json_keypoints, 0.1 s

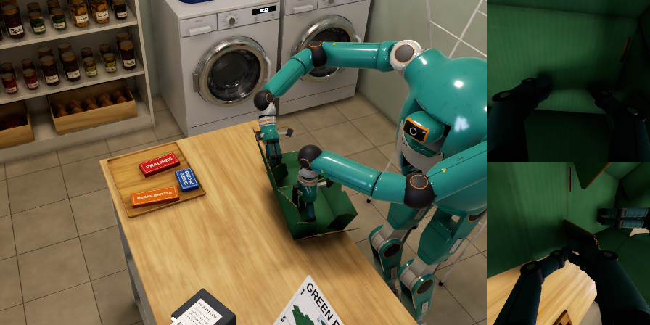R 524 -214 895, 16 69 -71, 10 70 70, 0, tips 0 -3 144, 12 5 146, -12 6 146. L 523 -12 869, 0 -1 -100, 17 99 -1, 61, tips 0 40 146, 12 -37 146, -12 -39 147. Base. Camera 1158 925 2044, -32 -69 -65, -91 41 0
{"right": {"points": [505.2, -296.3, 980.0, 523.0, -220.8, 887.9, 525.0, -206.7, 902.0], "thumb": [0.0, -3.2, 144.5], "index": [11.5, 5.1, 145.9], "middle": [-11.5, 5.8, 145.9]}, "left": {"points": [523.2, -11.1, 989.3, 529.7, 28.3, 869.0, 516.3, -51.9, 869.5], "thumb": [0.0, 40.4, 145.6], "index": [11.5, -37.4, 146.5], "middle": [-11.5, -38.6, 146.5]}, "base": [0.0, 0.0, 0.000]}

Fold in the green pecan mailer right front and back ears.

{"right": {"points": [506.1, -263.1, 984.8, 521.3, -187.0, 892.7, 523.4, -173.0, 906.8], "thumb": [0.0, -2.7, 144.1], "index": [11.5, 5.8, 146.1], "middle": [-11.5, 5.8, 146.0]}, "left": {"points": [523.9, -11.3, 980.1, 529.8, 29.6, 860.1, 516.6, -52.1, 860.2], "thumb": [0.0, 38.7, 145.7], "index": [11.5, -41.7, 147.3], "middle": [-11.5, -40.4, 147.3]}, "base": [0.1, -0.1, 0.000]}
